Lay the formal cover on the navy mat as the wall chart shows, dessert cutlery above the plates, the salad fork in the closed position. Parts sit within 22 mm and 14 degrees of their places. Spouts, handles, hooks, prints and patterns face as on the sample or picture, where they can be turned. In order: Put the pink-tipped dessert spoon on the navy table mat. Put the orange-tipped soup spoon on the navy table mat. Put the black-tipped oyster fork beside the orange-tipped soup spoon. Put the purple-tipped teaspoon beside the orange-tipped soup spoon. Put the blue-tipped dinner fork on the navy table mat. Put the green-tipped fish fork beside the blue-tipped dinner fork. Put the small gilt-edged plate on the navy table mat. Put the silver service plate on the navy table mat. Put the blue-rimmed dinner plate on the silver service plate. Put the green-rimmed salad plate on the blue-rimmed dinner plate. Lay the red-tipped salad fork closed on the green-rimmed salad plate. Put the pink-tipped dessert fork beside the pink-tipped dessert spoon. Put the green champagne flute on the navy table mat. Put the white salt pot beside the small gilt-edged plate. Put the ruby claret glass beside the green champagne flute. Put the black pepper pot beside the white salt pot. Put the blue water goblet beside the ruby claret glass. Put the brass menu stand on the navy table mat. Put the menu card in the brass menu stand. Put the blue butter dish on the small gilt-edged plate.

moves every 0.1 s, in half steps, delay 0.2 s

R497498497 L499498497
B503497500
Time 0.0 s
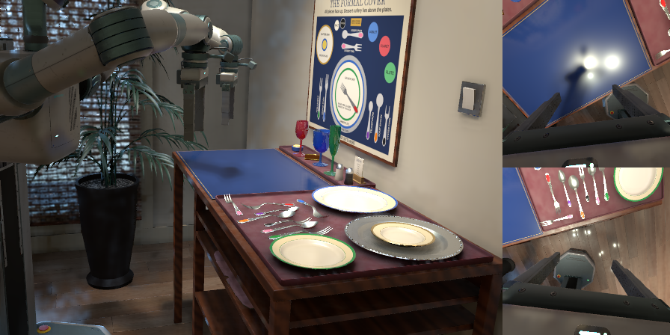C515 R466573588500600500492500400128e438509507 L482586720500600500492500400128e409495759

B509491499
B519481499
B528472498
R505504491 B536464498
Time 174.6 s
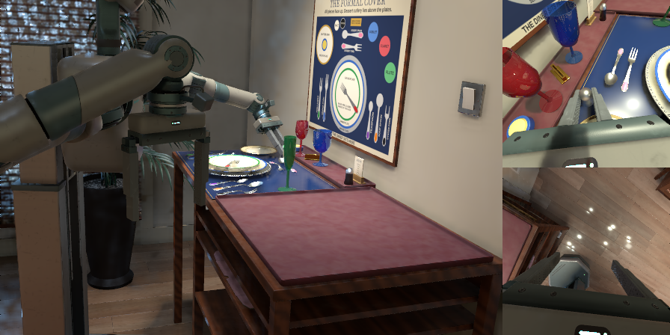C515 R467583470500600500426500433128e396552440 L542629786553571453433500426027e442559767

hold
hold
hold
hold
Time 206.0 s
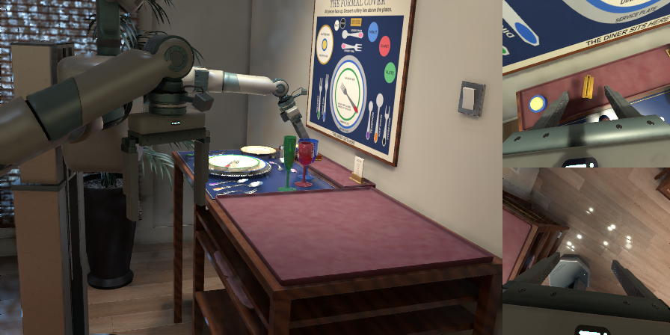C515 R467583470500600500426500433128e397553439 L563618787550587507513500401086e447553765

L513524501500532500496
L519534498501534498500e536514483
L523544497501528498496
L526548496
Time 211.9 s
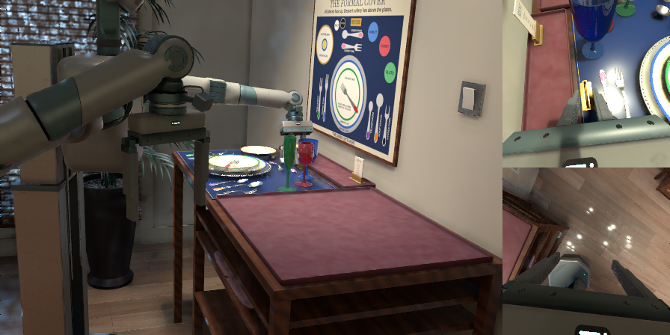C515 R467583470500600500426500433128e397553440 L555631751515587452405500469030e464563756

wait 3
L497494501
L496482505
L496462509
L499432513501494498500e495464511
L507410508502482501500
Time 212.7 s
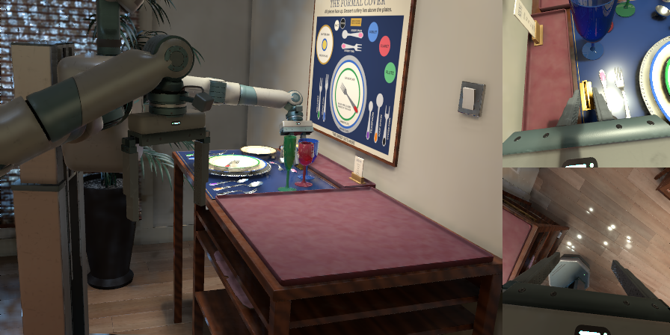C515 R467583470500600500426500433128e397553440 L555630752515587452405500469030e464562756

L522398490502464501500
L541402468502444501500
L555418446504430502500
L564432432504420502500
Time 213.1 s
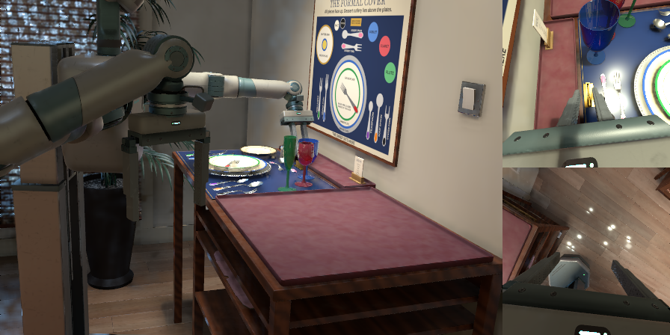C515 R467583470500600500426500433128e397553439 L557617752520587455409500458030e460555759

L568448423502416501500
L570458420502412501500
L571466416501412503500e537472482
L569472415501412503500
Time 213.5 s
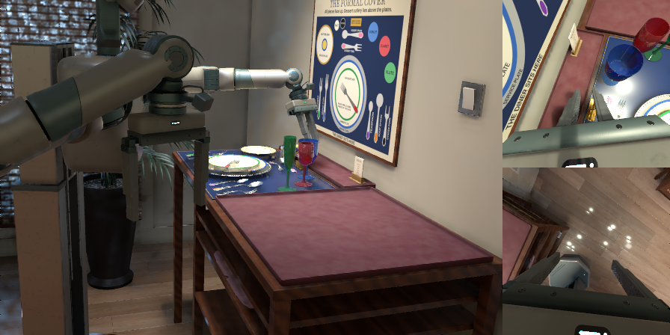C515 R467583470500600500426500433128e397553439 L567607742536589470435500424030e458551760

L569474415499412502500
L569478415499412502500
L569480415499412502500
L569486415498416504500
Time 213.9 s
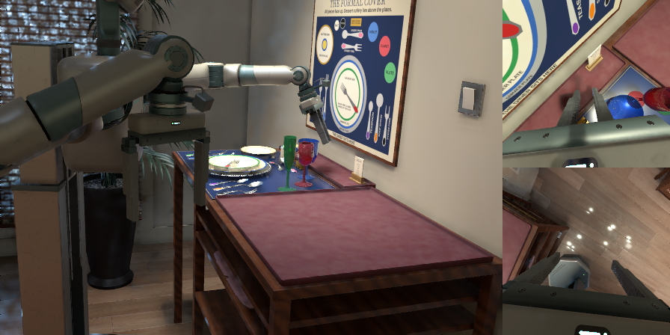C515 R467583470500600500426500433128e397553439 L578603729543590490477500403030e468547755

L572492414499426502500
L570500420499442502500e606486397
L557512438500462500500
L542516462500480500500
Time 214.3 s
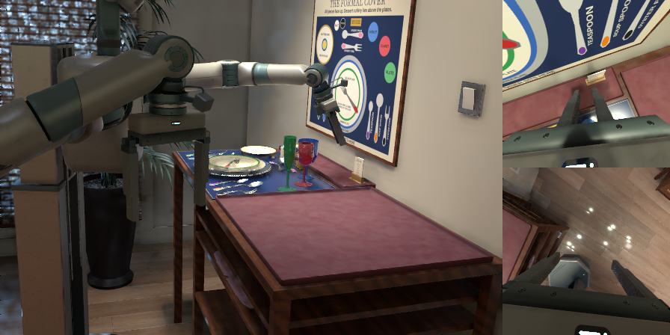C515 R467583470500600500426500433128e397553439 L590601715542590509521500402030e485544740

L524514482
hold
hold
hold
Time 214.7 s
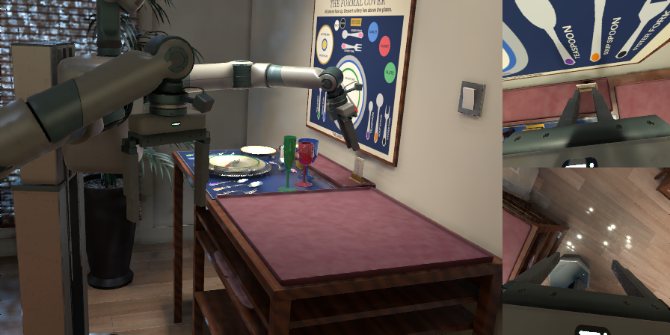C515 R467583470500600500426500433128e397553439 L597604708540591514533500406030e492544733

hold
L497498501
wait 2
L497498503
L496498505
hold
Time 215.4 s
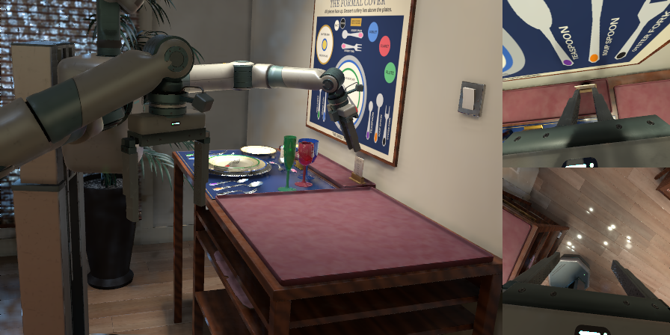C515 R467583470500600500426500433128e397553439 L597604708540591514533500406030e492545733

hold
hold
L497498501500500500540
L497498501500500500540
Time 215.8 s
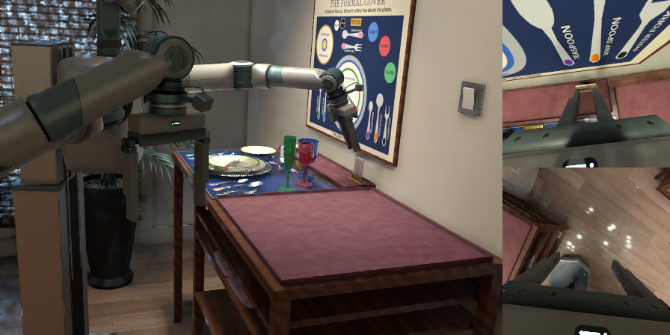C515 R467583470500600500426500433128e397553439 L597604709540591514533500406030e491545733

L497498501500500500527
hold
hold
hold
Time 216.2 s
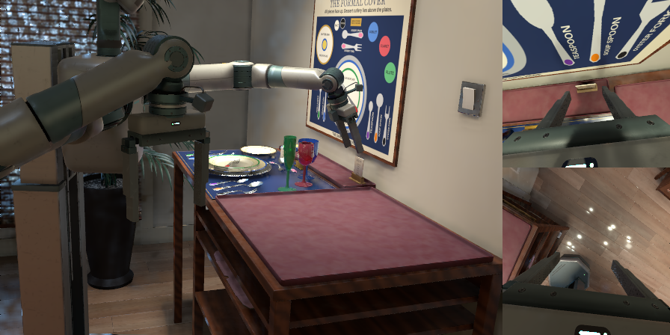C515 R467583470500600500426500433128e397553439 L597604709540591514533500406077e492545733

hold
L501506503
L504516506
L513538510500502500500
L523560513500504500500
L529574513
L529574513
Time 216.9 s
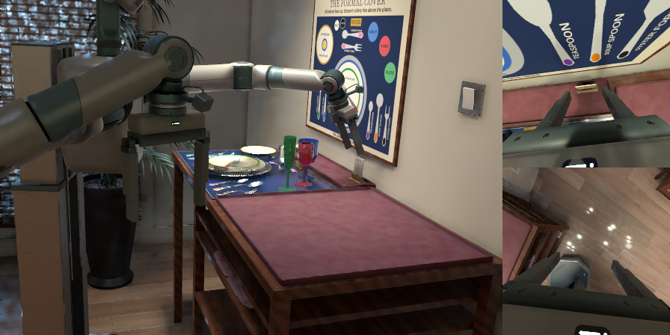C515 R467583470500600500426500433128e397553439 L598607709540591514532500405077e493547732

L525562512
L520548509
L514534508
L508524506
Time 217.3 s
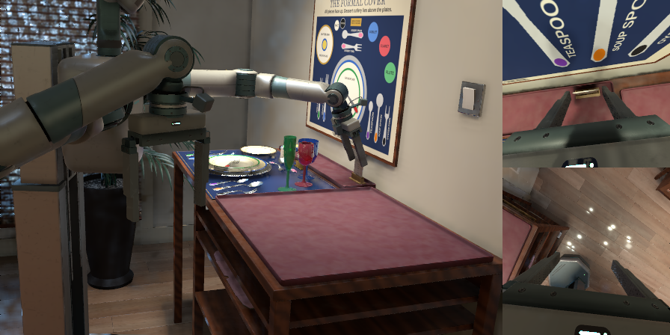C515 R467583470500600500426500433128e397553439 L603619711540591513531500405077e495553728

L505516502e508504488
hold
hold
hold
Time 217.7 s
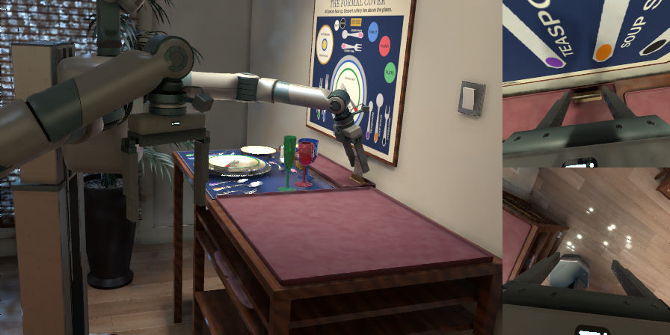C515 R467583470500600500426500433128e397553440 L605623712540591513531500405077e496554727

hold
L499498502500500500497
hold
L497498501500500500497
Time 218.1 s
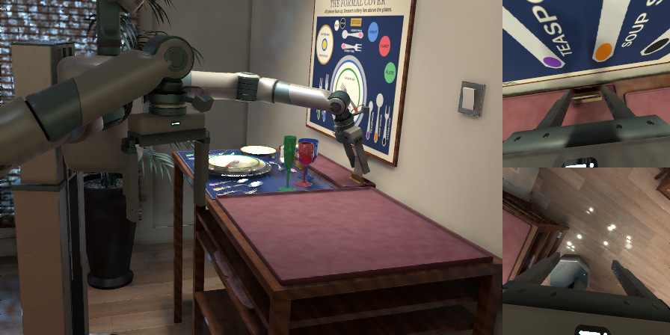C515 R467583470500600500426500433128e397553440 L605623712540591513531500405074e496554727

hold
L497496503498500499497
hold
L497498501500500500497
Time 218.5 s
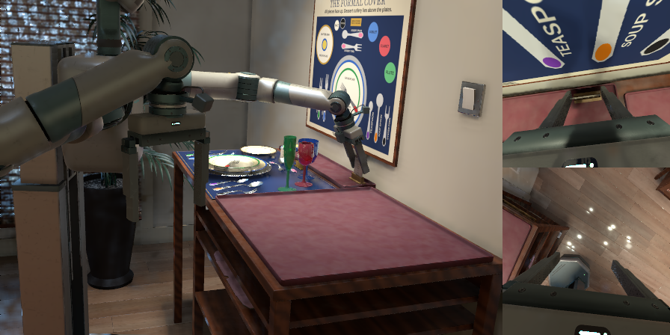C515 R467583470500600500426500433128e397553440 L605623712540591514531500405068e496554727

hold
L498500499500500500497
hold
L499498502500500500497
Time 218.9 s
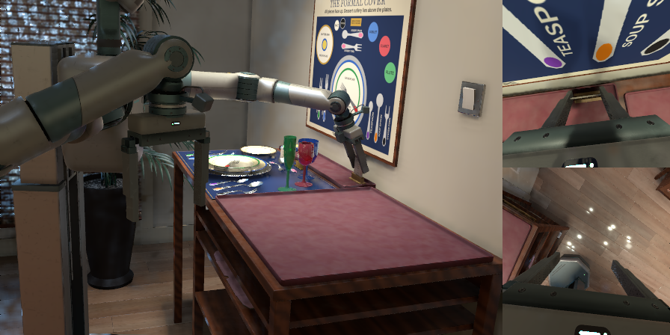C515 R467583470500600500426500433128e397553440 L605623712540591513531500405062e496554727

hold
L497498501500500500497
hold
hold
hold
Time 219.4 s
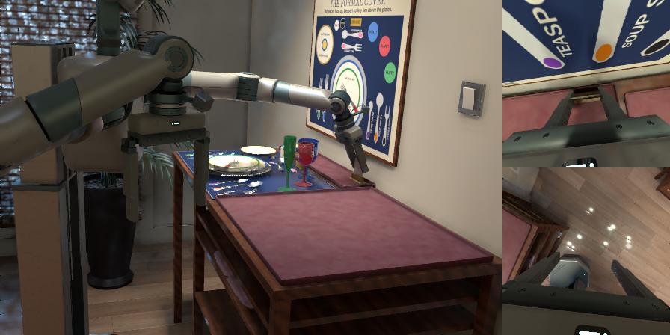C515 R467583470500600500426500433128e397553440 L605623712540591513531500405060e496554727

L497484503
L497466503
L493438506
L483420512
L458414534
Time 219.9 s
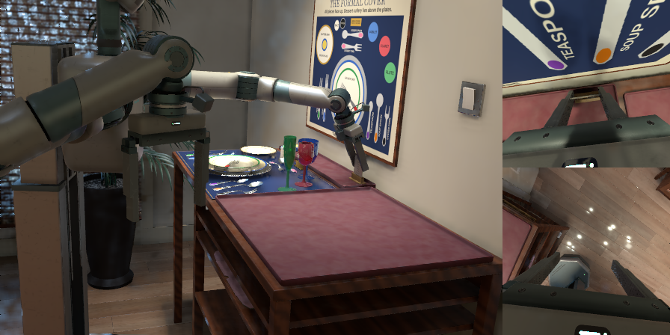C515 R467583470500600500426500433128e397553440 L605619712540591513531500405060e496552727

L430420558
L400438584e411466598
L381456602
L371474610
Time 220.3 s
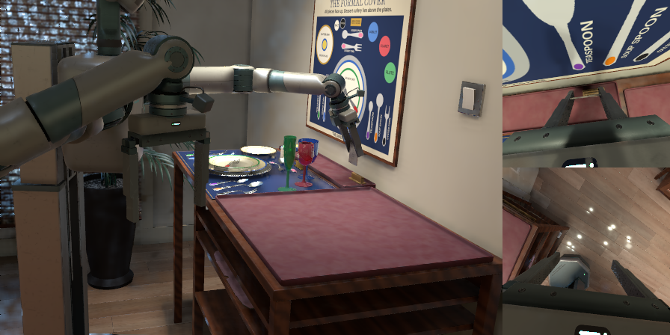C515 R467583470500600500426500433128e397553440 L598608717540591514531500405060e492548733

L365488614
L365500614
L366512611
L380528599
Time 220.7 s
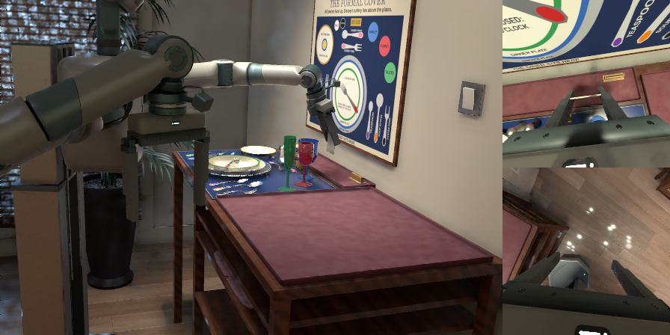C515 R467583470500600500426500433128e397553440 L576603737540590513531500405060e468545755

L398542583
L430552558
L456556533
L480548515e483506508
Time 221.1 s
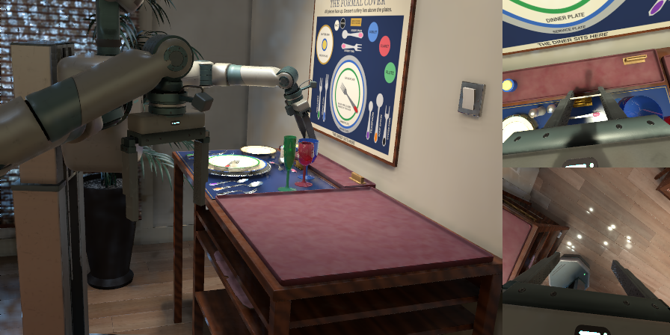C515 R467583470500600500426500433128e397553439 L559609751540591513531500405060e450548764

L490538507
L497522503
hold
hold
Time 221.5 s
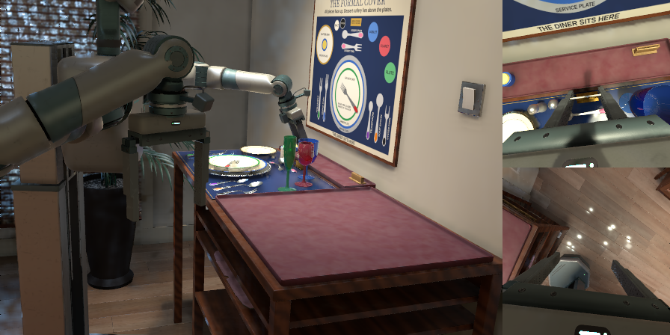C515 R467583470500600500426500433128e397553439 L557616753540591513531500405060e448549765

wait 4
L498498499
L499498497
hold
hold
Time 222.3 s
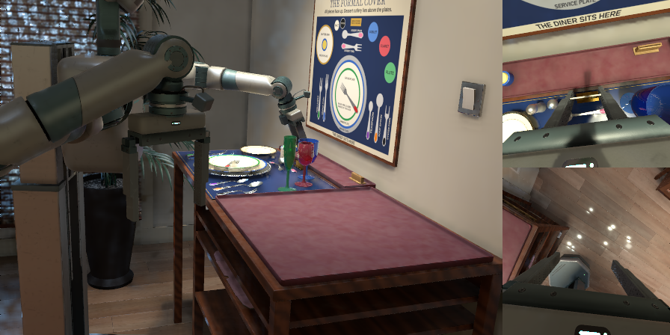C515 R467583470500600500426500433128e397553439 L557617753540591513531500405060e448549765

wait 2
L497500501
L496504505500498500500
L496508505
L496508505
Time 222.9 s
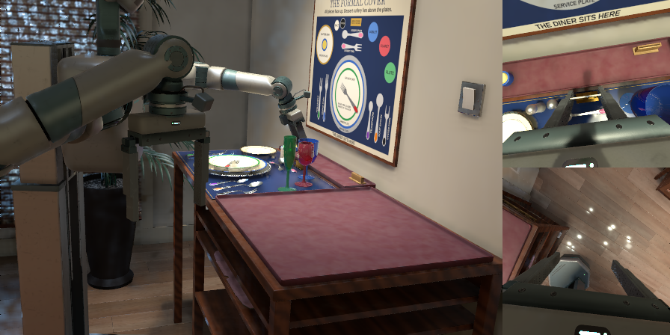C515 R467583470500600500426500433128e397553439 L557617752540591513531500405060e448550765

L497508501
L497510501
L498512499
L498514499
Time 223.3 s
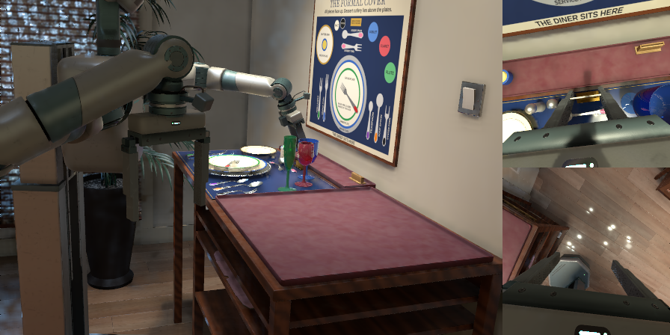C515 R467583470500600500426500433128e397553439 L556618753540591514532500405060e448550765

L498514499
L497514501
L497514501
L497514501
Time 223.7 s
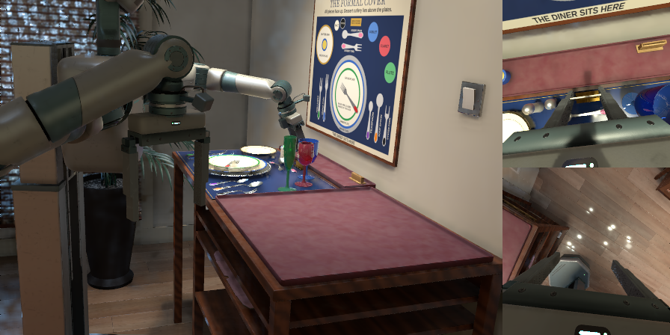C515 R467583470500600500426500433128e397553439 L557621753540591514532500405060e448551765

L498510499
hold
hold
hold
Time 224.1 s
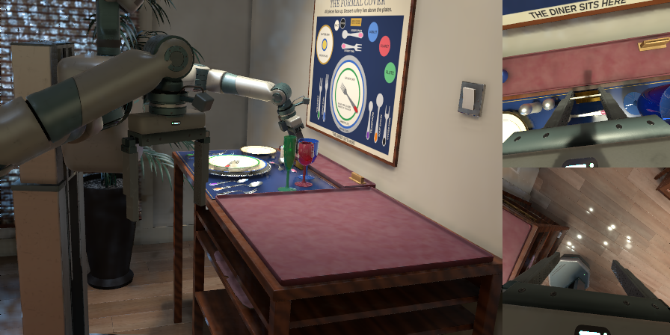C515 R467583470500600500426500433128e397553439 L556623753540591514532500405060e448552765

L498498499501500498514
hold
hold
hold
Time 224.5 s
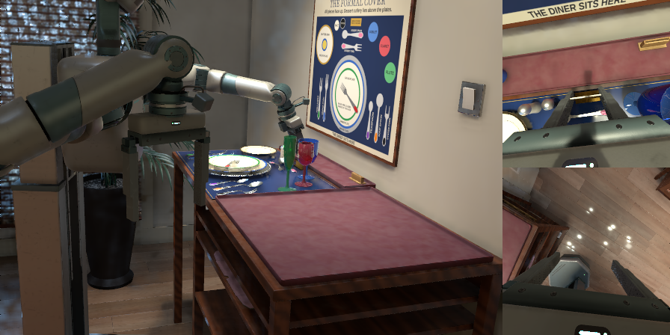C515 R467583470500600500426500433128e397553439 L556623753540591514532500405074e448552765

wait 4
L497496501
L496486500
L490470498
L483440494
L474414495
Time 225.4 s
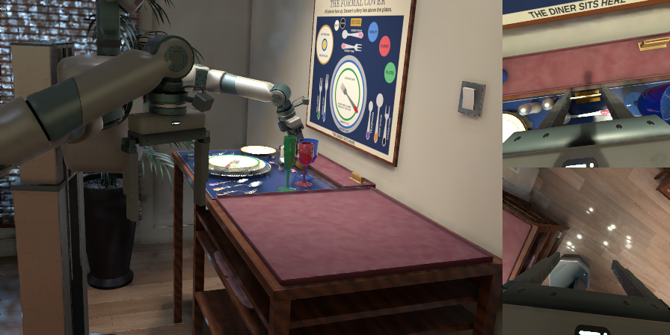C515 R467583470500600500426500433128e397553439 L556623753540590514532500405074e447551765

L468404503500498500500
L469408521
L471430559501492498500
L476454601501488494500
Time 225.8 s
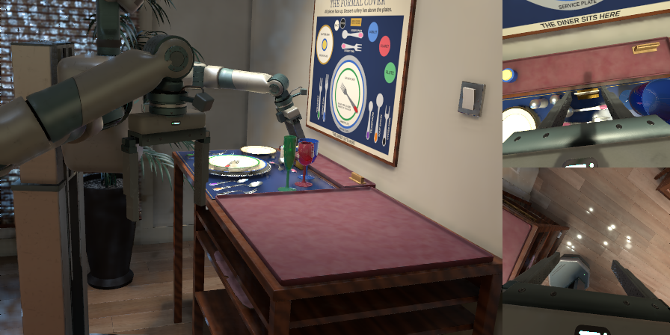C515 R467583470500600500426500433128e397553439 L553610753541590514532500405074e443548767

L481484639502482490500
L483504664505476489500e457502513
L487520674506472487500e467504509
L490528678508470486500e477506507
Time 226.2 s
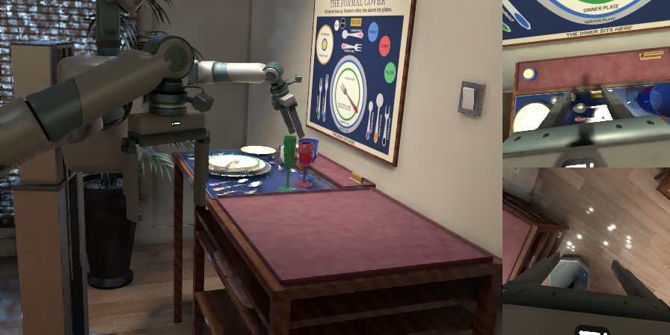C515 R467583470500600500426500433128e397553439 L549603768542589517539500408074e436548769

L493534679508470486500e492510503
L495540676510472487500e505512498
L499544662509476489500
L503548644509482491500
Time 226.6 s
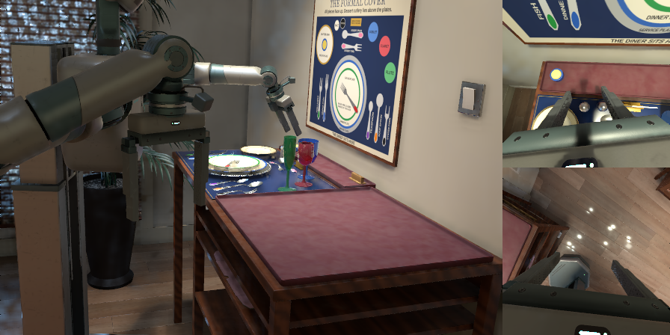C515 R467583470500600500426500433128e397553439 L548608796545585527553499415074e434549770

L508544607505488494500
L510536570
L509522537
L503510517503498499500
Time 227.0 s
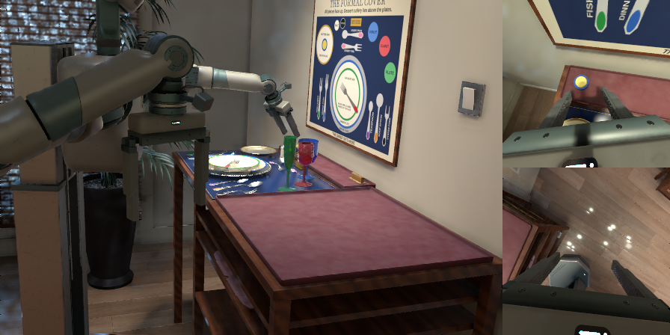C515 R467583470500600500426500433128e397553439 L548615816545583534560500420074e437551769

hold
hold
hold
hold
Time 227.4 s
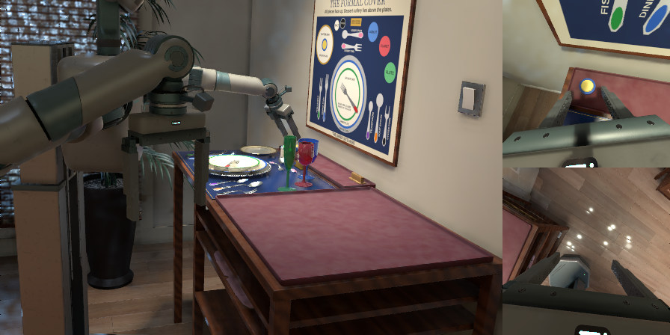C515 R467583470500600500426500433128e397553439 L550618821545582535561500421074e440552768

L510508502500500500497
L521520507
L532540517
L538554524500500500497
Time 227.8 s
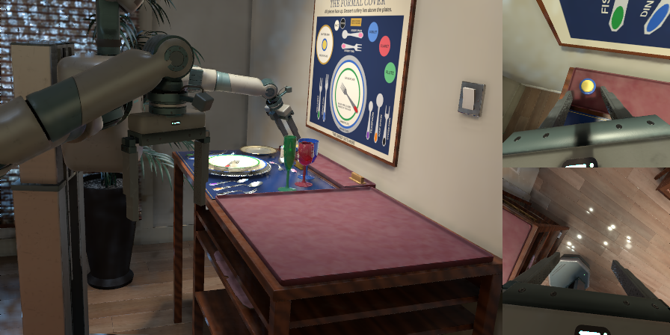C515 R467583470500600500426500433128e397553439 L551619822545582535561500421071e442553767

L535556525
L528550521
L519536515
L513522510
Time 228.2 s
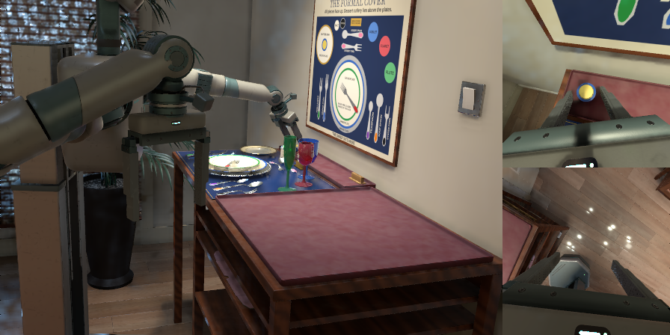C515 R467583470500600500426500433128e397553439 L557628825545582535561500421068e452557763

L506512505
hold
hold
hold
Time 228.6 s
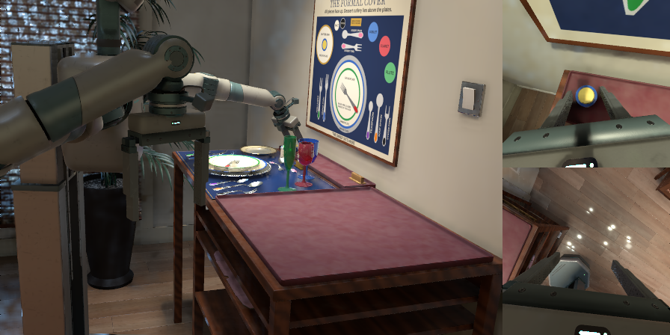C515 R467583470500600500426500433128e397553440 L558631827545582535561500421068e456560761

hold
L498498499501500498460
L498498499501500498460
L496498500500500500460
L496498498500500500490
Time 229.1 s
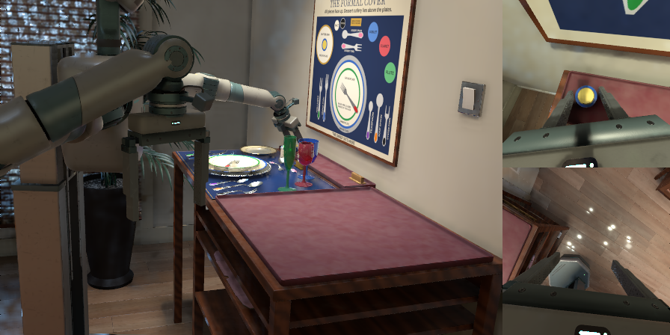C515 R467583470500600500426500433128e397553439 L559631827546582535561500421050e456560761

L496498498500500500490
L498496499500500500490
hold
hold
L498490499
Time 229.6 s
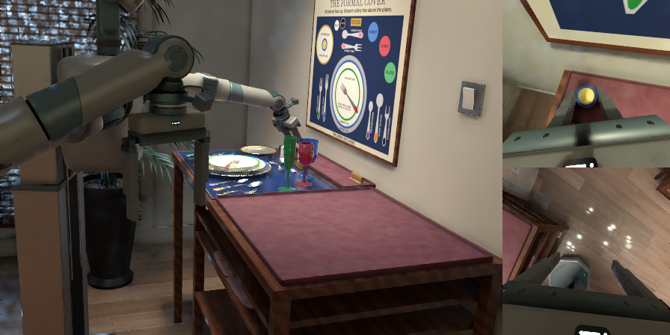C515 R467583470500600500426500433128e397553439 L558631827545582535561500421050e456560761

L498476499
L491456496500504500500
L479436488500514500500
L461430480500532500500e430464534
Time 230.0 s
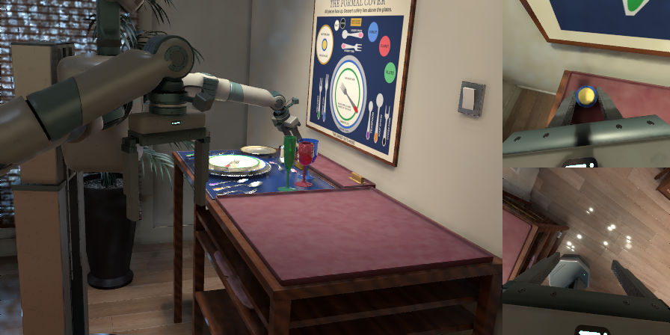C515 R467583470500600500426500433128e397553439 L558630827545582535561500421050e455558762

L443436470500552500500
L430452461498566499500
L421466455498576499500
L416476453498582499500
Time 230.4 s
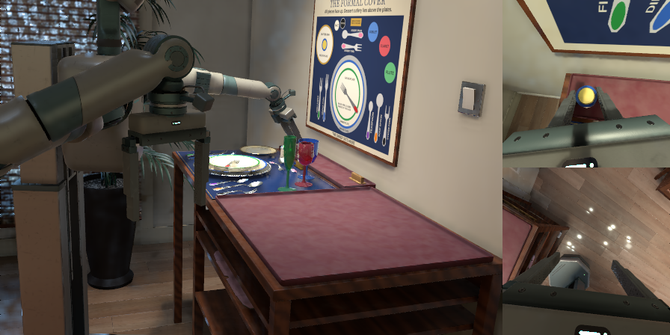C515 R467583470500600500426500433128e397553440 L553620824550582527546501411050e441553767

L414484452500584500500
L412490451499586497500
L410494451499586497500
L408500452498586499500
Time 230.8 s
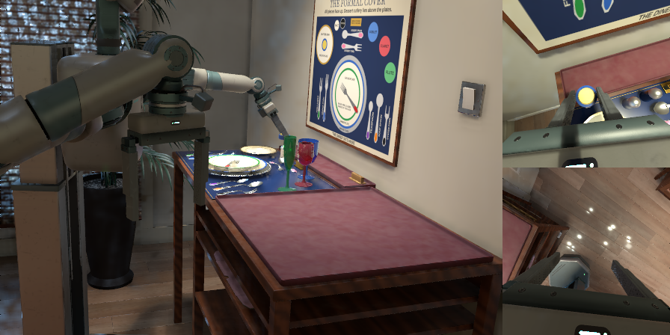C515 R467583470500600500426500433128e397553439 L540617817557582503505500400050e428552771

L408506452498584499500
L409518454498580499500
L414532457498572499500
L428546465500556500500
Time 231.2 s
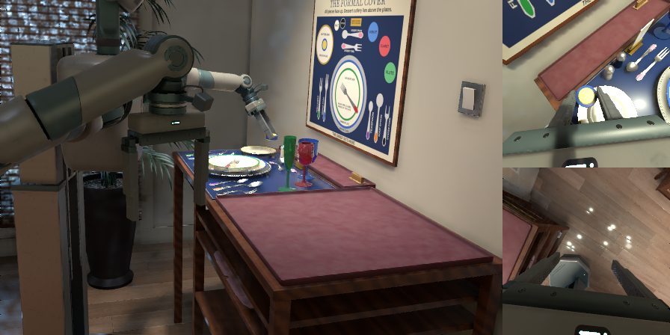C515 R467583470500600500426500433128e397553439 L525618810552582477460500408050e425553771

L449554477500538500500
L469552486
L485542493
L493528497
